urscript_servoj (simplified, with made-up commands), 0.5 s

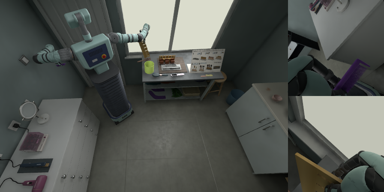R joints -23 70 34 56 111 -105 21, 133 -723 1029, -37 43 -82, 70 -46 -55, 0, tips 13 33 105, 18 45 106, 4 46 106. L joints 58 63 -67 82 144 -130 -130, 412 349 1031, 7 -24 -97, 91 -38 16, 0, tips 13 -31 104, 18 -42 105, 3 -42 105. Torso joints 406. Base. Camera -1147 208 1996, 47 -32 -82, -61 -80 -4
right: servoj([-0.3992, 1.2145, 0.5944, 0.9741, 1.9367, -1.8397, 0.3697])
right: rq_move(255)
right: set_thumb([0.013, 0.033, 0.105])
right: set_index([0.018, 0.045, 0.106])
right: set_middle([0.004, 0.046, 0.106])
left: servoj([1.0131, 1.1066, -1.1666, 1.4393, 2.5077, -2.2730, -2.2632])
left: rq_move(255)
left: set_thumb([0.013, -0.031, 0.104])
left: set_index([0.018, -0.042, 0.105])
left: set_middle([0.003, -0.042, 0.105])
set_torso([0.406])
set_base([0.000, 0.000, 0.0000])

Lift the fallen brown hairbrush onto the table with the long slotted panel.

right: servoj([-0.3664, 1.1937, 0.5667, 0.9440, 1.9013, -1.8113, 0.3367])
right: set_thumb([0.016, 0.055, 0.095])
right: set_index([0.017, 0.033, 0.101])
right: set_middle([0.004, 0.040, 0.103])
left: set_thumb([0.015, -0.044, 0.099])
left: set_index([0.017, -0.036, 0.104])
left: set_middle([0.004, -0.039, 0.103])
